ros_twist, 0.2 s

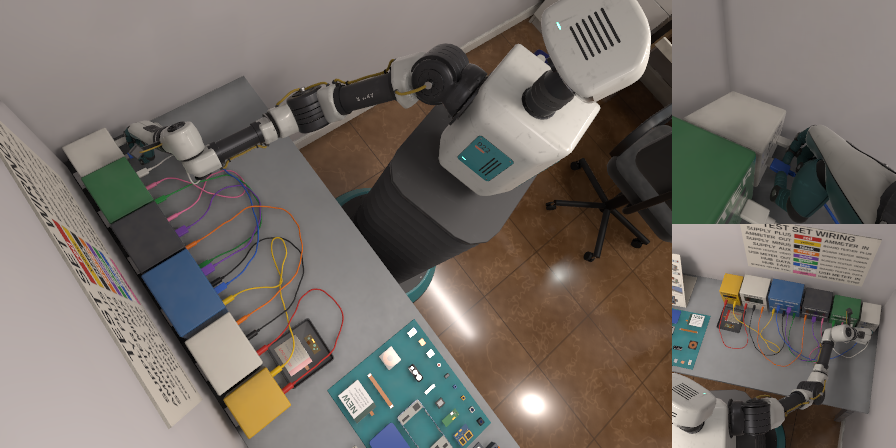R 471 -689 34, 40 -15 -90, -23 -97 7, 4, tips 20 33 107, 18 59 108, 6 45 62, -10 43 55, -22 42 51. Base. Camera 661 -114 1118, -34 -5 -94, -61 77 18

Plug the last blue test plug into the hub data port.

twist: {linear: {x: 0.007, y: 0.001, z: 0.000}, angular: {x: 0.00, y: 0.00, z: 0.00}}
gripper: {position: 0.000}
thumb: {thumb_x: 0.000, thumb_y: 0.000, thumb_z: 0.000}
index: {index_x: 0.000, index_y: 0.000, index_z: 0.000}
middle: {middle_x: 0.000, middle_y: 0.000, middle_z: 0.000}
ring: {ring_x: 0.000, ring_y: 0.000, ring_z: 0.000}
little: {little_x: 0.000, little_y: 0.000, little_z: 0.000}
cmd_vel: {linear: {x: 0.000, y: 0.000}, angular: {z: 0.00}}
